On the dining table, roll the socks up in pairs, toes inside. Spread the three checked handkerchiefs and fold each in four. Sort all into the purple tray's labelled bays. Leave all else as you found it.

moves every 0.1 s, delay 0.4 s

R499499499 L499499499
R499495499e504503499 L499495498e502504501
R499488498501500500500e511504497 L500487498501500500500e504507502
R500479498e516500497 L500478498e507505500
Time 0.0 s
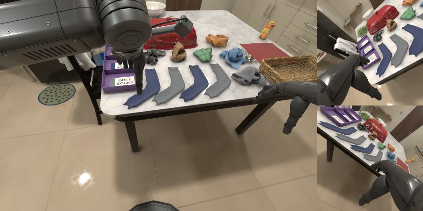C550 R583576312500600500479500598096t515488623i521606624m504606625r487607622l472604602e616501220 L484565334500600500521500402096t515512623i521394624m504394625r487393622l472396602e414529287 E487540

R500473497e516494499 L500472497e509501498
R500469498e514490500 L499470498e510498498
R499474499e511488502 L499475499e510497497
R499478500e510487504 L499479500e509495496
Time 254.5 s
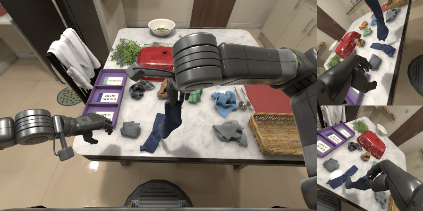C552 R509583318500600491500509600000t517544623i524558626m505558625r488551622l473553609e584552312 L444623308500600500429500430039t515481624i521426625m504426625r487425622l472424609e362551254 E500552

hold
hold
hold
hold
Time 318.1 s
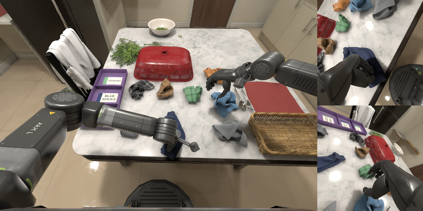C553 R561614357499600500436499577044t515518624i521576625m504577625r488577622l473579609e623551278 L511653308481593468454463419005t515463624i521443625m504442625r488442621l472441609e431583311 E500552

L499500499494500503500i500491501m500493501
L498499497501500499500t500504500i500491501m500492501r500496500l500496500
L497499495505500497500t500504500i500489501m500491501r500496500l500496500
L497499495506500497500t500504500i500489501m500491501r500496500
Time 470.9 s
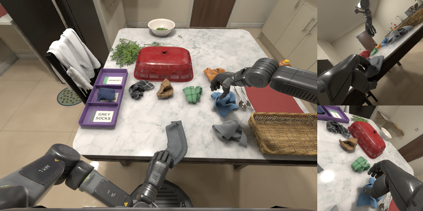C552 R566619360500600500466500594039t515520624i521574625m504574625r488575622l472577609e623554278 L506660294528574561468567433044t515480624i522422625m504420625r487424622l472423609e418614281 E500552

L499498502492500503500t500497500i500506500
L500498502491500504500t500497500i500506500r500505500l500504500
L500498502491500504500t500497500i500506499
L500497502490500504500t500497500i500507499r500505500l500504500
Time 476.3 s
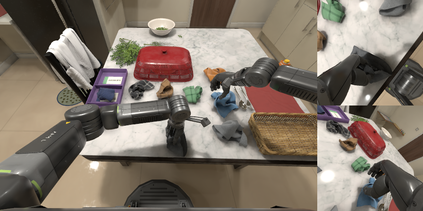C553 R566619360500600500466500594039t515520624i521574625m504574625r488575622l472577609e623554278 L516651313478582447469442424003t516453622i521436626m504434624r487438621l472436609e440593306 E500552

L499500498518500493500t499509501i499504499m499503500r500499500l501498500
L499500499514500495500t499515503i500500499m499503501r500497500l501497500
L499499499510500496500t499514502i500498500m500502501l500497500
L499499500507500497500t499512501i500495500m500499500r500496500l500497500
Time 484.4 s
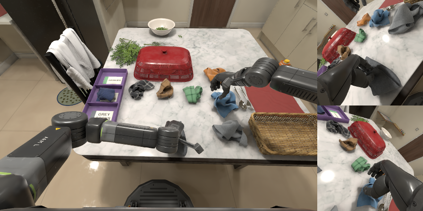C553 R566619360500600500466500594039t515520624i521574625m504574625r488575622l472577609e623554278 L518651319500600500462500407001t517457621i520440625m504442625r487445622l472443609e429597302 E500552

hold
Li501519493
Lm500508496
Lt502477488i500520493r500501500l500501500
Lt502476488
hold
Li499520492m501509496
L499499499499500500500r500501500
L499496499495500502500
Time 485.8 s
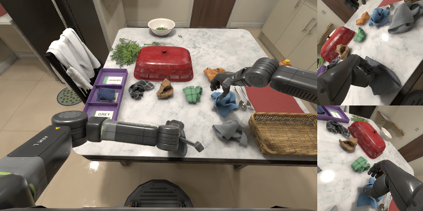C553 R566619360500600500466500594039t515520624i521574625m504574625r488575622l472577609e623554278 L518650319498600496462495408001t517457622i521440626m504443625r487448622l472446609e429596303 E500552

L498496495488500504500
L498497494488500505500
L497498493488500505500
L497498493487500505500
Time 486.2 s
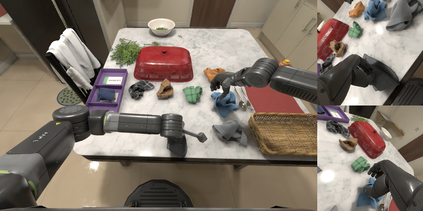C553 R566619360500600500466500594039t515520624i521574625m504574625r488575622l472577609e623554278 L517648317491597479463478410001t517458622i521440626m504443625r487448622l472446609e431593305 E500552

L497499493487501505500
L497499493487501505500
L497500493488500505500
L498501493489500505500
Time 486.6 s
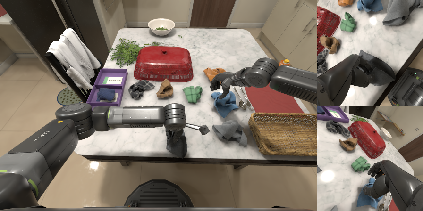C553 R566619360500600500466500594039t515520624i521574625m504574625r488575622l472577609e623554278 L516647314484590460466457416000t517458622i521441626m504444625r487448622l472447609e435591306 E500552

L498503494489500505500
L498503494490500504500
L498502496494500502500
L499500498
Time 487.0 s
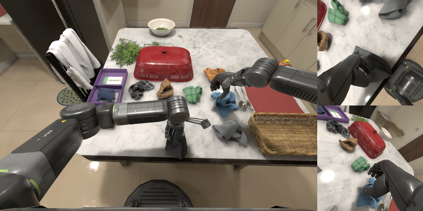C553 R566619360500600500466500594039t515520624i521574625m504574625r488575622l472577609e623554278 L515647310478581446469441425000t517458622i521441626m504444625r487448622l472447609e439591307 E500552

hold
L499499500500500500500
hold
hold
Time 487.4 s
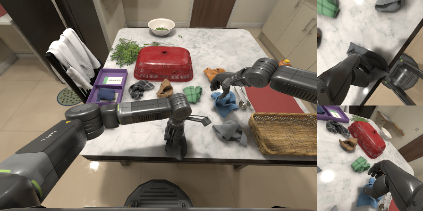C553 R566619360500600500466500594039t515520624i521574625m504574625r488575622l472577609e623554278 L514648309475574438471433432000t517458622i521441626m504444625r487448622l472447609e441592306 E500552

L499500499
L500503500
L500505501500499501500
L501504502
L501503503
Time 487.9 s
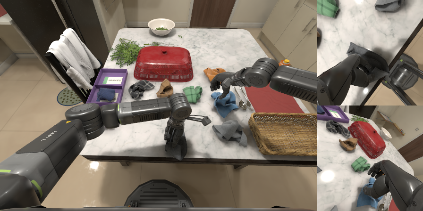C553 R566619360500600500466500594039t515520624i521574625m504574625r488575622l472577609e623554278 L514648309475574438471433432000t517458622i521441626m504444625r487448622l472447609e441592306 E500552

L501503504
L502503506
L503502508
L502500507e505495503
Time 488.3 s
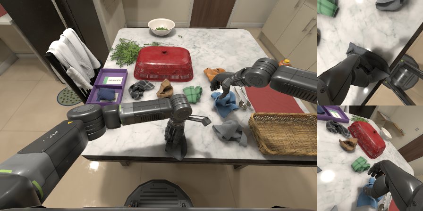C553 R566619360500600500466500594039t515520624i521574625m504574625r488575622l472577609e623554278 L515650310474574438472433431000t517458622i521441626m504444625r487448622l472447609e442592306 E500552

hold
hold
L499500499
hold
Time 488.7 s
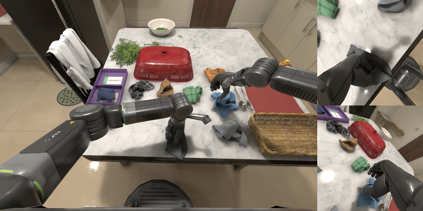C553 R566619360500600500466500594039t515520624i521574625m504574625r488575622l472577609e623554278 L516652313474574438472433431000t517458622i521441626m504444625r487448622l472447609e444592306 E500552

hold
L499499498506500497500t501477489i499518493m500507497
L499499498512500495500t500483493i499514495m500505498
L498498497515500494500t500487495i499512496m500504498
L498498497516500494500t499489496i498511496m500504498
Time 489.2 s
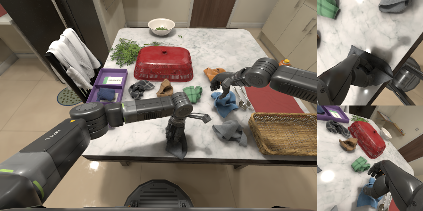C553 R566619360500600500466500594039t515520624i521574625m504574625r488575622l472577609e623554278 L516652313474574438472433431000t517458622i521441626m504444625r487448622l472447609e445591307 E500552

L499499497516500494500t499493498i499509498m500503499r500499500l500499500
L499500498515500494500t498499500i499505499m500501500r500496500l500496500
L499500498515500493500t498504501i500503499m501500500r500495500l500495500
L498500498515500493500t498506501i500500499m501498500r500494500l500493500
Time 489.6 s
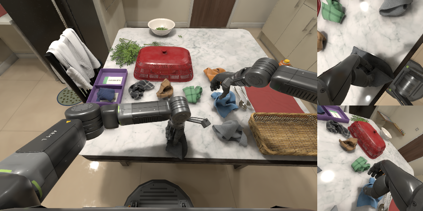C553 R566619360500600500466500594039t515520624i521574625m504574625r488575622l472577609e623554278 L516652313480585451468447422001t517458623i522441626m504443625r487448622l472447609e438592306 E500552

L498501498514500494500t498506500i500499499r500495500
L499501498513500495500t499505501i500498500m500498500
L499501499513500495500t499506500i500497500m500497500r500496500l500497500
L499501499512500495500t500505500i500497500l500497500e494503497
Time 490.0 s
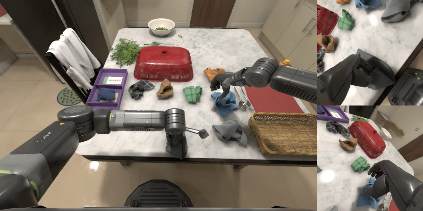C553 R566619360500600500466500594039t515520624i521574625m504574625r488575622l472577609e623554278 L516652314488595471464468412004t516462624i521443626m504443626r487444621l472443609e432594305 E500552

L499501499509500496500t500506500i500496500m500496500r500497500l500496500
L500500500507500497500t500505500r500498500
L500500500505500498500t500506500i500497500m500497500r500497500l500497500
L499500500505500498500t501506500i500497500m500497500r500496500l500497500
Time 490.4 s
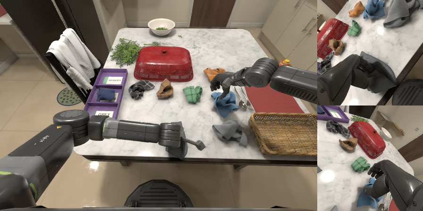C553 R566619360500600500466500594039t515520624i521574625m504574625r488575622l472577609e623554278 L516653314495599487463486408012t515467625i521440625m504440625r487440621l472438609e430596303 E500552

L499500500505500498500t501506500i500497500m500497500l500497500
L499500500505500498500t501506500i500496500m500496500r500496500l500496500
L499500499509500497500t501505501
L498500498512500496500t501505501i500497500m500497500r500497500l501497500
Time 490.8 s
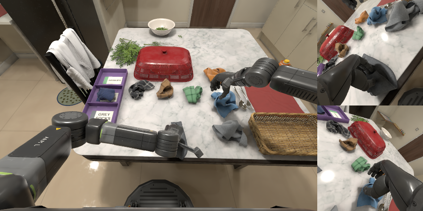C553 R566619360500600500466500594039t515520624i521574625m504574625r488575622l472577609e623554278 L517653315500600498462498407021t514472624i521436625m504436625r487436621l472434609e429597302 E500552

L498499497514500495500
L498499497515500494500t501505501i500497500m500497500r500497500l500497500
L498499498515500494500e496508492
L498499498515500494500t501506501i500497500m500497500r500497500l500497500
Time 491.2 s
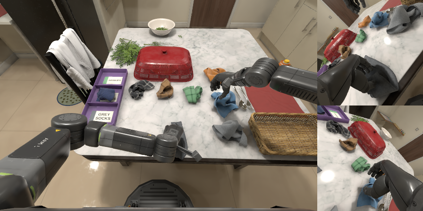C553 R566619360500600500466500594039t515520624i521574625m504574625r488575622l472577609e623554278 L517653315503600507462508408030t515477624i521432625m504432625r487431621l472430609e428598301 E500552

L498499498515500494500t502505500
L498500498515500494500
L498501499510500496500t502503500
Le502501499
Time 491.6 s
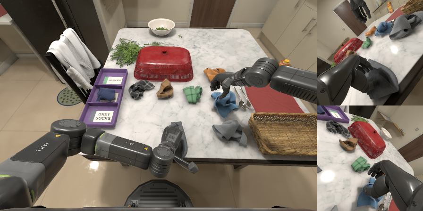C552 R566619360500600500466500594039t515520624i521574625m504574625r488575622l472577609e623554278 L517651316511596527464529411035t514479624i521429625m504429626r487428621l472426609e426602298 E500552

Lt501502501
Lt501501501
L499502501
hold
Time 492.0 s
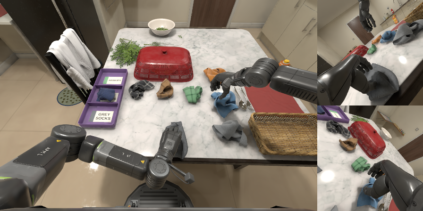C552 R566619360500600500466500594039t515520624i521574625m504574625r488575622l472577609e623554278 L517650315519588544467548419039t515481624i521427625m504427626r487426621l473425609e424605295 E500552

L499500501498499501500t501500500m500501500r500503500l500503500
L499496501493498503500t500495499i500503499m500502499r500506500l500506500
L499493501489497505500t500499500i500501500m500502500r500501500l500501500
L498492500487497506500t500496500i500502500m500501500r500503500l500503500
L498493497487497506500t501486497i500506499m500504499r500503500
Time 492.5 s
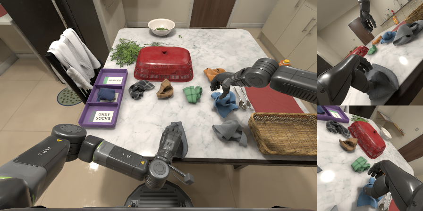C552 R566619360500600500466500594039t515520624i521574625m504574625r488575622l472577609e623554278 L517650315519588544467548419038t515480624i521427625m504427626r487426621l473425609e425604295 E500552

L497494493487499505500t500499500i500502500m500502500r501500500l500499500e504493507
L497495490487500505500t500494499i500503500m500503500r500503500l500503500
L496495487487500505500t499506502i500498501m500499501r500498500l500498500
L496496485487500505500l500499500
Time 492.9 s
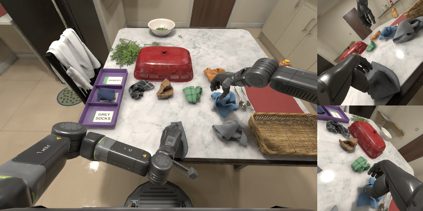C552 R566619360500600500466500594039t515520624i521574625m504574625r488575622l472577609e623554278 L517648315512594533467535412033t515477624i521429625m504429625r487430622l473428609e426603297 E500552

L496498486487500504500m500499500
L497499489487500504500t500504500i500498500m500498500r500498500l500498500
L497500493488500504500
L498501496489500504500t500503500i500497500m500497500r500497500l500497500
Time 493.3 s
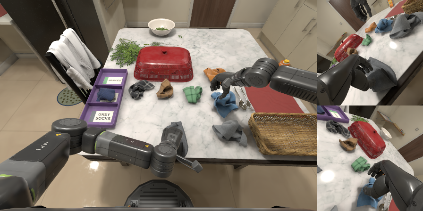C552 R566619360500600500466500594039t515520624i521574625m504574625r488575622l472577609e623554278 L515646310504599512466513407026t515472624i521432625m504431625r487432622l472430609e427601299 E500552

L498503497490500504500t500502500i500498500
L499505498490500504500t500503500i500497500m500498500r500497500l500497500e505497504
L499507498490500504500
L499508499490500503500t500503500i500498500m500497500r500497500l500497500
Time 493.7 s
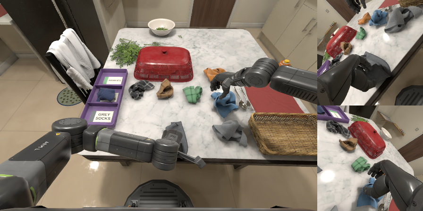C552 R566619360500600500466500594039t515520624i521574625m504574625r488575622l472577609e623554278 L514647305498600497466496406032t515477625i521430625m504429625r487429622l472427609e428600299 E500552

L499509499490499503500m500498500
L499508500491500503500i500499500
L499505500
hold
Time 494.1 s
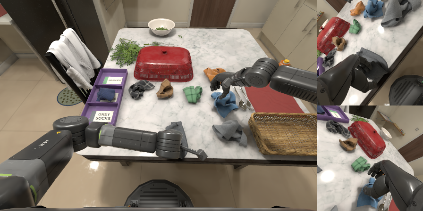C553 R566619360500600500466500594039t515520624i521574625m504574625r488575622l472577609e623554278 L514649304493598482466480408038t515480625i521426625m504427625r487426622l472424609e430599300 E500552

hold
L497502493502499500500i500498500m500498500
L496503489504499499500
L495503487504499499500
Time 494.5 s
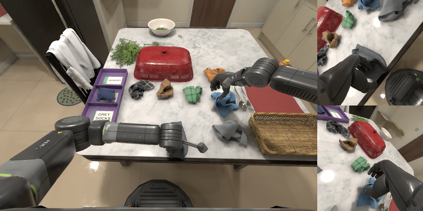C552 R566619360500600500466500594039t515520624i521574625m504574625r488575622l472577609e623554278 L514651304489595471467469411040t515481625i521426625m504426625r487424622l472422609e431600300 E500552

L494503487504499498500i500499501
L494504487504499498500i500499501m500499501
L495504487505500498500
L495504486508500498500
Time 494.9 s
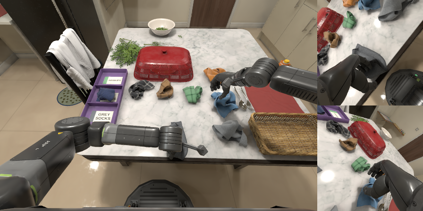C553 R566619360500600500466500594039t515520624i521574625m504574625r488575622l472577609e623554278 L513651302490596475468473409042t515481625i521425625m504425625r487424622l472422609e430601299 E500552

L494505485511500497500e496506494
L494506484512500496500i500501500m500501501
L494506485513500496500r500501500
L495506487513500496500i500502500
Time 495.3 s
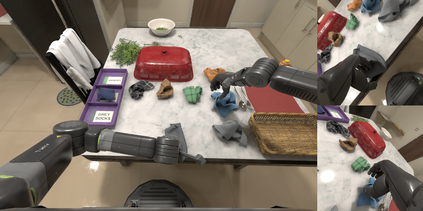C552 R566619360500600500466500594039t515520624i521574625m504574625r488575622l472577609e623554278 L512652298494598482468481407043t515481625i521424626m504424625r487424622l472422609e428603297 E500552

L496506489513500496500t500501500i500501500m499501500r500499500
L496507492513500495500r500499500
L497507495514500495500m500500499r500498500l500498500e499506493
L497507496514500495500t500501500
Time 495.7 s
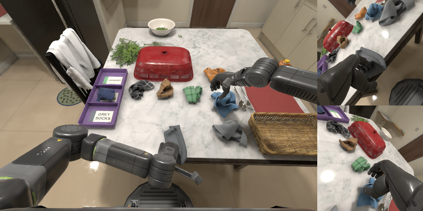C553 R566619360500600500466500594039t515520624i521574625m504574625r488575622l472577609e623554278 L511653294499600498467498406043t515482625i521423626m504424626r487424622l472422609e426605294 E500552

L498507496514500495500t500502500i500500499m500499500l500498500
L498507497514500495500r500499500
L498507497514500495500
L498507498514500495500
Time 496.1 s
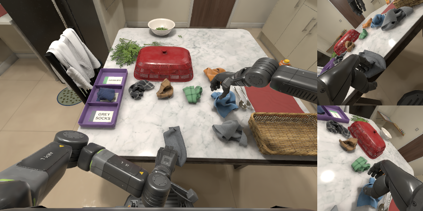C552 R566619360500600500466500594039t515520624i521574625m504574625r488575622l472577609e623554278 L510655292506598518468519407044t515482625i521423626m504423626r487423622l472422609e426608291 E500552

L498507498515500495500e497513482
L499507499515500495500e494515477
L499507499515500495500i500501501e493515475
L499506500514500495500e495513477
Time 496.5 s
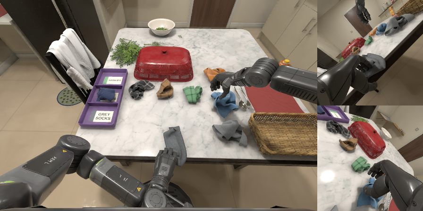C552 R566619360500600500466500594039t515520624i521574625m504574625r488575622l472577609e623554278 L510657292513591540470542414046t514484625i521422625m504422625r487422622l472420609e426612287 E500552

L499505500514501495500t501498500i500503500m500503500r500502500l500502500e496511480
L499504502510501496500t501496500i500502500m500501500r500506500l500506500e498507487
L499502502506500497500t501489498i500505499m500503499
L500500502504500498500t500497500i500504500m500504500r500502500l500502500
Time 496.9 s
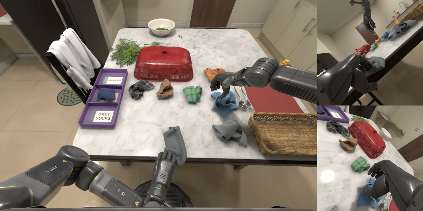C552 R566619360500600500466500594039t515520624i521574625m504574625r488575622l472577609e623554278 L510659293519579558474561425047t514484625i521422625m504422625r487422622l472420609e424618278 E500552

L500500502504500499500t500493499i500505500m500503500r500503500l500502500
L500500502504500499500t500502501i500501501m500501501r500502500
L500499502t500499500i500505500m500505500r500503500l500503500
L500498502499500500500
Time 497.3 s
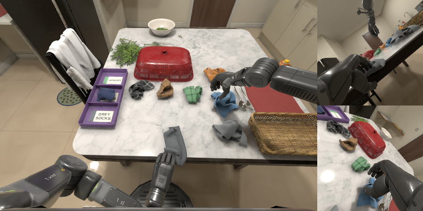C552 R566619360500600500466500594039t515520624i521574625m504574625r488575622l472577609e623554278 L510659293523571567477571433041t515479624i521423625m504423625r487426622l472425609e424620274 E500552

L500497502495500501500t500497500i500507499m500505500r500504500l500503500
L499497502492500502500t500499500i500502500m501500500r500504500l500504500
L499496502492501502500t500492498i500506499m501502499r500504500
L500496502492501503500t499500500i500503500m500502500
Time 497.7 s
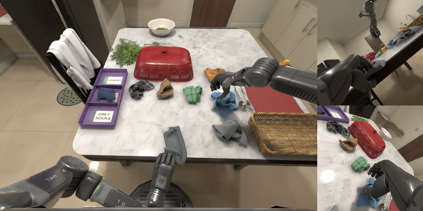C552 R566619360500600500466500594039t515520624i521574625m504574625r488575622l472577609e623554278 L511659294523567571478574437034t515476624i521427626m504427625r487429622l472428609e424620274 E500552

L500496502491500503500t500498501i500505500m500504501r500503500l501503500
L500496502488500504500i500505500m500504501
L500495503485500504500t500497500i500506500m500505500r500504500l500504500e498494509
L500495504484500505500t500495500i500507500m500506500e499493511
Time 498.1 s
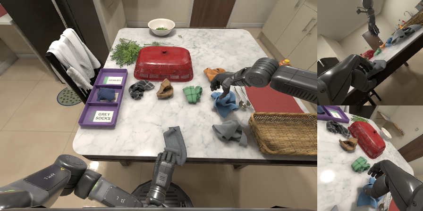C552 R566619360500600500466500594039t515520624i521574625m504574625r488575622l472577609e623554278 L511658295522574564476567430026t515471623i521430625m504430625r487433622l472431609e423619276 E500552

L500496504483500506500i500507500m500506500r500503500l500503500e500494510
L500496503483500506500t500499500i500504499m500501500r500503500l500503500e501494509
L500497503483500506500t501486496i499511497m500505498r500506500l500506500
L500498504483500506500t502475490i499516494m500508496
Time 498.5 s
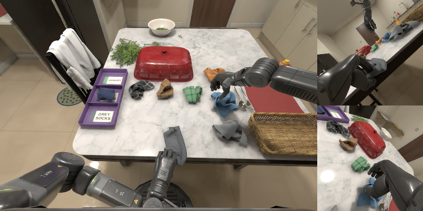C552 R566619360500600500466500594039t515520624i521574625m504574625r488575622l472577609e623554278 L511656295518583552473555421023t515471624i521433626m504434626r487436622l473435609e422618277 E500552

L500498503483500505500t503474489i499517494m500509497
L500499501489500503500t502482492i500513495r500502500
Lt502484493l500501500
L499500499t502485494i499512496r500501500
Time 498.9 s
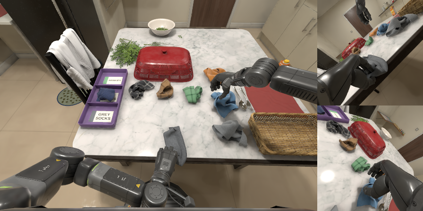C552 R566619360500600500466500594039t515520624i521574625m504574625r488575622l472577609e623554278 L511655296510594532469534411012t515465624i521439626m504437625r487441622l472439609e422615281 E500552

Lt501488495i499511496m500504499r500501500l500502500
Lt501490496i499510497m500503499r500501500
Lt501491497i500509497r500501500
Lm501503499
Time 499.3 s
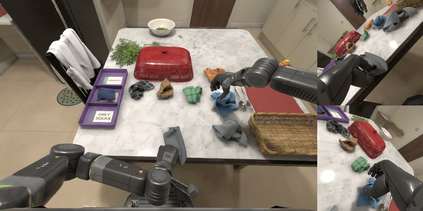C552 R566619360500600500466500594039t515520624i521574625m504574625r488575622l472577609e623554278 L511654297506598517468518407003t516459622i521441625m504441624r487445622l472443609e423614283 E500552

Lt501492498i499508498
L499500499499500500500t501489496i499510497m500504499
L500499500497501501500t501485494i499512496r500501500l500501500
L500498501496501501500t502478490i499515494m500507498
L500496502496501501500t503474487i499518493m501508497
L501495503494500502500t503474487r500501500
L501493505491499503500t503474487i499519492l500501500e507495510
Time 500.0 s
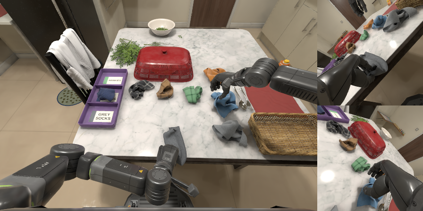C552 R566619360500600500466500594039t515520624i521574625m504574625r488575622l472577609e623554278 L511654297505598517468517407003t516460623i521442626m504442624r487446622l472445609e423614283 E500552

L501491507488498504500t503473487m500508497r500501500e509494512
L501490508486497504500r500501500e510494511
L502491508485497504500i499520492l501501500
L502492508485497504500r500501500
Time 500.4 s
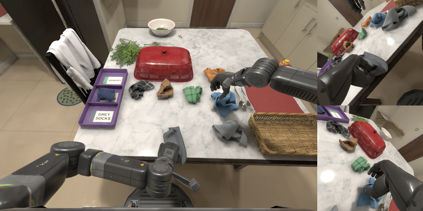C552 R566619360500600500466500594039t515520624i521574625m504574625r488575622l472577609e623554278 L512652298502600507467507406001t516459623i521442626m504443624r487448622l472446609e425613286 E500552

L501492509485497504500m501508497l500501500
L501492510485497504500t503473486m501509496r500501500l500501500
L501494511485497505500
L502496511485497505500t503473486i498521491
